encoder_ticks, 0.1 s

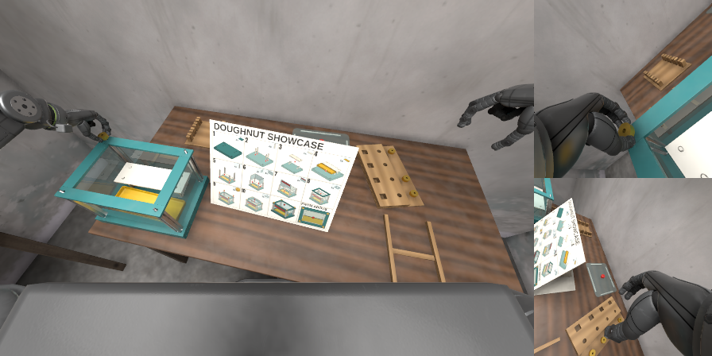R joints 116 101 -93 118 100 -75 -7, 393 -410 390, 0 0 -100, 91 42 0, 53, tips 12 7 105, 20 72 105, 5 72 105, -8 34 55, -18 33 51. L joints 63 74 -70 72 96 -46 -19, 556 510 210, 1 1 -100, -98 19 -1, 17, tips 12 -25 104, 20 -53 105, 5 -55 104, -9 -36 47, -18 -35 43. Torso joints 792. Base. Head 0 58. Camera 121 0 667, 52 0 -85, 0 -100 0
3363,3200,985,3387,3191,1200,1966,53,12,7,105,20,72,105,5,72,105,-8,34,55,-18,33,51,2761,2888,1256,2871,3135,1526,1834,17,12,-25,104,20,-53,105,5,-55,104,-9,-36,47,-18,-35,43,792,0,0,2048,2048,2712

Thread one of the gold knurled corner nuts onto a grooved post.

3363,3201,985,3387,3191,1200,1965,53,12,7,105,20,72,105,5,72,105,-8,34,55,-17,33,50,2762,2890,1256,2878,3132,1527,1841,2,15,-44,98,19,-45,103,5,-46,100,-9,-36,47,-17,-34,44,792,0,0,2048,2048,2712
